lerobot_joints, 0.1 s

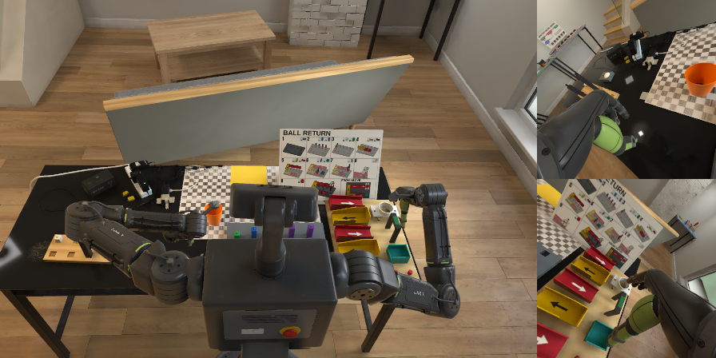R joints 1 56 29 112 61 -91 3, 403 -473 222, -2 0 -100, 100 1 -2, 96, tips 15 -12 123, 21 106 124, 4 106 125, -13 107 122, -28 104 102. L joints 85 58 -110 140 41 -102 139, 357 257 131, 7 -5 -100, -62 -78 0, 19, tips 15 -23 124, 15 -71 125, 6 -43 74, -10 -40 66, -22 -39 59. Torso joints 383. Base. Camera -448 56 1247, 70 -6 -71, -4 -100 5
{"right_j1.pos": 1.3, "right_j2.pos": 55.7, "right_j3.pos": 29.2, "right_j4.pos": 111.9, "right_j5.pos": 61.0, "right_j6.pos": -91.0, "right_j7.pos": 2.8, "right_grip.pos": 100, "right_thumb_x.pos": 15.0, "right_thumb_y.pos": -12.1, "right_thumb_z.pos": 123.0, "right_index_x.pos": 21.1, "right_index_y.pos": 105.7, "right_index_z.pos": 124.2, "right_middle_x.pos": 4.0, "right_middle_y.pos": 106.4, "right_middle_z.pos": 125.3, "right_ring_x.pos": -12.5, "right_ring_y.pos": 106.8, "right_ring_z.pos": 121.6, "right_little_x.pos": -28.2, "right_little_y.pos": 104.4, "right_little_z.pos": 102.2, "left_j1.pos": 84.7, "left_j2.pos": 57.6, "left_j3.pos": -109.5, "left_j4.pos": 140.0, "left_j5.pos": 41.3, "left_j6.pos": -101.7, "left_j7.pos": 138.9, "left_grip.pos": 20, "left_thumb_x.pos": 14.6, "left_thumb_y.pos": -23.0, "left_thumb_z.pos": 124.0, "left_index_x.pos": 14.9, "left_index_y.pos": -70.6, "left_index_z.pos": 125.4, "left_middle_x.pos": 6.3, "left_middle_y.pos": -42.9, "left_middle_z.pos": 74.2, "left_ring_x.pos": -10.2, "left_ring_y.pos": -40.4, "left_ring_z.pos": 65.9, "left_little_x.pos": -21.6, "left_little_y.pos": -39.4, "left_little_z.pos": 59.4, "t1.pos": 383.0, "forward.pos": 0.0, "left.pos": 0.0, "turn_left.pos": 0.0}

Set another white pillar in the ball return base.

{"right_j1.pos": 1.3, "right_j2.pos": 55.7, "right_j3.pos": 29.2, "right_j4.pos": 111.9, "right_j5.pos": 60.9, "right_j6.pos": -91.0, "right_j7.pos": 2.8, "right_grip.pos": 100, "right_thumb_x.pos": 14.9, "right_thumb_y.pos": -12.0, "right_thumb_z.pos": 123.1, "right_index_x.pos": 21.1, "right_index_y.pos": 105.6, "right_index_z.pos": 124.3, "right_middle_x.pos": 3.9, "right_middle_y.pos": 106.3, "right_middle_z.pos": 125.3, "right_ring_x.pos": -12.6, "right_ring_y.pos": 106.7, "right_ring_z.pos": 121.6, "right_little_x.pos": -28.2, "right_little_y.pos": 104.3, "right_little_z.pos": 102.2, "left_j1.pos": 86.1, "left_j2.pos": 68.2, "left_j3.pos": -106.9, "left_j4.pos": 136.8, "left_j5.pos": 43.4, "left_j6.pos": -99.3, "left_j7.pos": 135.8, "left_grip.pos": 20, "left_thumb_x.pos": 14.6, "left_thumb_y.pos": -22.7, "left_thumb_z.pos": 124.0, "left_index_x.pos": 14.7, "left_index_y.pos": -70.4, "left_index_z.pos": 125.4, "left_middle_x.pos": 6.2, "left_middle_y.pos": -43.1, "left_middle_z.pos": 74.6, "left_ring_x.pos": -10.2, "left_ring_y.pos": -40.8, "left_ring_z.pos": 66.4, "left_little_x.pos": -21.4, "left_little_y.pos": -39.4, "left_little_z.pos": 59.4, "t1.pos": 383.1, "forward.pos": 0.1, "left.pos": 0.1, "turn_left.pos": 0.0}
